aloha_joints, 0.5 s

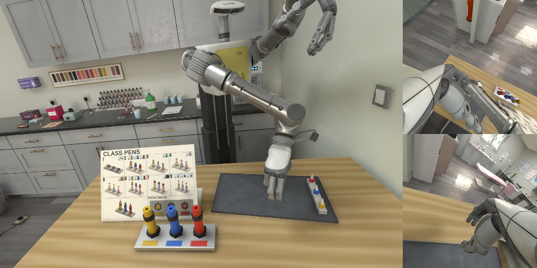R joints 85 41 -105 64 -110 73 -66, 737 -286 130, -1 -1 -100, 44 -90 0, 47, tips 13 19 134, 25 82 136, 7 82 135, -11 44 71. L joints 111 2 -31 32 71 -101 81, 694 -204 586, -42 -54 -73, -79 -17 59, 104, tips 9 10 133, 25 -112 135, 6 -113 135, -11 -113 131. Torso joints 894. Base. Camera 1109 -708 593, -83 38 -40, 46 88 -12
[1.932, 0.033, -0.541, 0.560, 1.240, -1.757, 1.410, 1.00, 0.009, 0.010, 0.133, 0.025, -0.112, 0.135, 0.006, -0.113, 0.135, -0.011, -0.113, 0.131, 1.485, 0.713, -1.841, 1.111, -1.925, 1.272, -1.158, 0.45, 0.013, 0.019, 0.134, 0.025, 0.082, 0.136, 0.007, 0.082, 0.135, -0.011, 0.044, 0.071, 0.894, 0.000, 0.000, 0.000]

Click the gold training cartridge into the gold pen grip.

[1.933, 0.032, -0.541, 0.557, 1.240, -1.756, 1.410, 1.00, 0.009, 0.010, 0.133, 0.025, -0.112, 0.135, 0.006, -0.113, 0.135, -0.011, -0.113, 0.131, 1.462, 0.443, -1.796, 0.833, -1.935, 1.210, -1.324, 0.45, 0.013, 0.019, 0.134, 0.025, 0.083, 0.135, 0.007, 0.082, 0.135, -0.011, 0.043, 0.070, 0.894, 0.000, 0.000, 0.000]
